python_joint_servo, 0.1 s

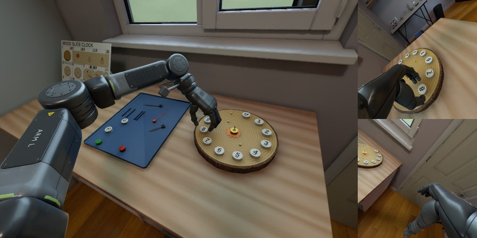R joints 169 81 -89 115 -72 115 -142, 300 -379 362, 1 0 -100, 100 0 1, 96, tips 15 -12 123, 21 106 124, 4 106 125, -13 107 122, -28 104 102. L joints 106 44 -96 73 128 -72 -68, 576 201 65, 0 0 -100, 1 100 0, 39, tips 15 -20 124, 24 -74 125, 7 -74 125, -10 -40 66, -22 -39 60. Torso joints 160. Base. Head 29 30. Camera 173 43 467, 64 41 -65, 47 -88 -10
right.servo_j([2.944, 1.417, -1.561, 2.001, -1.257, 2.008, -2.484])
right.gripper.move(0.096)
right.move_thumb(0.015, -0.012, 0.123)
right.move_index(0.021, 0.106, 0.124)
right.move_middle(0.004, 0.106, 0.125)
right.move_ring(-0.013, 0.107, 0.122)
right.move_little(-0.028, 0.104, 0.102)
left.servo_j([1.855, 0.762, -1.677, 1.272, 2.231, -1.256, -1.178])
left.gripper.move(0.039)
left.move_thumb(0.015, -0.020, 0.124)
left.move_index(0.024, -0.074, 0.125)
left.move_middle(0.007, -0.074, 0.125)
left.move_ring(-0.010, -0.040, 0.066)
left.move_little(-0.022, -0.039, 0.060)
torso.move(0.160)
base.move(0.000, 0.000, 0.000)
head.move(0.501, 0.531)

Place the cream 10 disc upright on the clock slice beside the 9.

left.servo_j([1.858, 0.765, -1.676, 1.274, 2.230, -1.258, -1.172])
left.move_thumb(0.015, -0.019, 0.124)
left.move_index(0.023, -0.074, 0.125)
left.move_middle(0.006, -0.074, 0.125)
left.move_little(-0.021, -0.039, 0.060)
head.move(0.499, 0.531)
